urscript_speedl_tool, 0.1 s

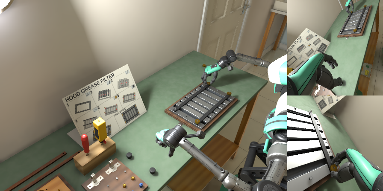R 431 937 1319, 0 100 0, -100 0 8, 17, tips 11 29 124, 25 59 125, 6 63 126, -10 43 56, -22 42 51. L 116 837 687, 0 100 -1, 15 -1 -99, 37, tips 15 -21 125, 24 -73 125, 7 -73 125, -10 -40 66, -21 -40 59. Base. Camera 991, 1 62 78, 100 -1 0

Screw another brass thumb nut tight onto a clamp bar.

speedl(in_tool([0.000, 0.000, 0.000, 0.00, 0.00, 0.00]), a=5) # right
rq_move(254) # right
set_thumb([0.000, 0.000, 0.000]) # right
set_index([0.000, 0.000, 0.000]) # right
set_middle([0.000, 0.000, 0.000]) # right
set_ring([0.000, 0.000, 0.000]) # right
set_little([0.000, 0.000, 0.000]) # right
speedl(in_tool([0.000, 0.000, 0.000, 0.00, 0.00, 0.00]), a=5) # left
rq_move(157) # left
set_thumb([0.000, 0.000, 0.000]) # left
set_index([0.000, 0.000, 0.000]) # left
set_middle([0.000, 0.000, 0.000]) # left
set_ring([0.000, 0.000, 0.000]) # left
set_little([0.000, 0.000, 0.000]) # left
set_base([0.000, 0.000, 0.00])
